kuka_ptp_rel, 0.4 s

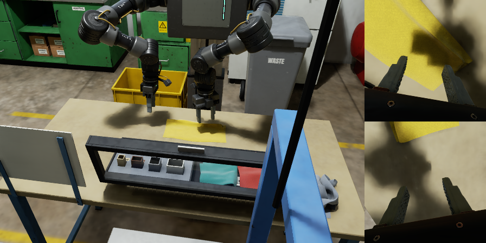R joints 86 27 -126 132 -64 -37 101, 360 -222 90, 17 0 -99, 99 -2 17, 54. L joints 88 -7 -126 106 -61 -14 50, 387 35 69, 8 6 -99, -50 87 2, 56. Torso joints 894. Base. Camera 1513 84 884, -80 -11 -60, -14 99 0

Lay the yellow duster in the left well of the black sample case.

R: PTP_REL {A1 1.21, A2 4.91, A3 0.41, A4 -1.56, A5 2.63, A6 4.68, A7 -7.52}
R: GRIP(57.8)
L: PTP_REL {A1 -1.54, A2 -0.59, A3 0.83, A4 -5.46, A5 2.04, A6 2.72, A7 -19.46}
L: GRIP(64.3)
